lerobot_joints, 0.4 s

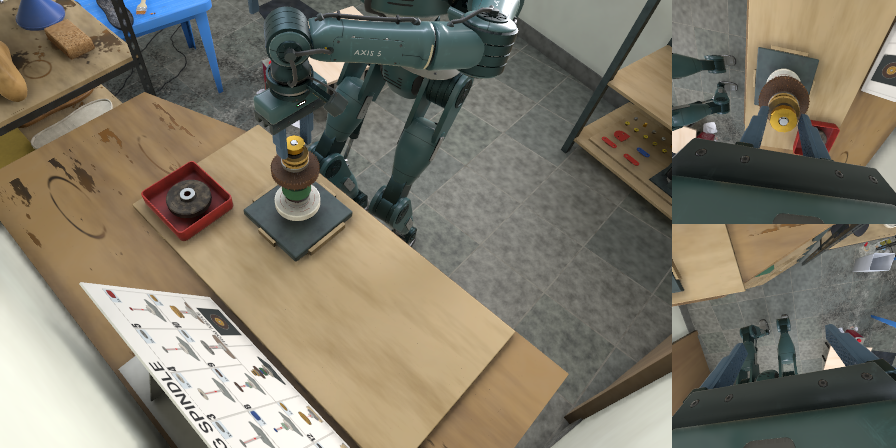R joints 121 51 -95 116 -64 99 -114, 368 -194 260, 0 0 -100, 0 -100 0, 110. L joints 107 26 -95 66 103 -98 -56, 564 165 227, 0 0 -100, 99 -11 0, 42. Torso joints 392. Base. Camera 975 597 857, -44 -35 -83, -66 75 3
{"right_j1.pos": 121.3, "right_j2.pos": 50.8, "right_j3.pos": -95.2, "right_j4.pos": 115.6, "right_j5.pos": -63.8, "right_j6.pos": 98.5, "right_j7.pos": -114.0, "right_grip.pos": 100, "left_j1.pos": 106.6, "left_j2.pos": 25.5, "left_j3.pos": -94.9, "left_j4.pos": 66.1, "left_j5.pos": 102.8, "left_j6.pos": -98.1, "left_j7.pos": -55.7, "left_grip.pos": 38, "t1.pos": 391.9, "forward.pos": 0.0, "left.pos": 0.0, "turn_left.pos": 0.0}

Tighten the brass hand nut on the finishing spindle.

{"right_j1.pos": 121.2, "right_j2.pos": 50.8, "right_j3.pos": -95.3, "right_j4.pos": 115.7, "right_j5.pos": -63.9, "right_j6.pos": 98.4, "right_j7.pos": -114.0, "right_grip.pos": 100, "left_j1.pos": 108.0, "left_j2.pos": 25.4, "left_j3.pos": -97.7, "left_j4.pos": 66.2, "left_j5.pos": 104.8, "left_j6.pos": -96.6, "left_j7.pos": -3.4, "left_grip.pos": 38, "t1.pos": 392.9, "forward.pos": 0.2, "left.pos": 0.2, "turn_left.pos": 0.0}
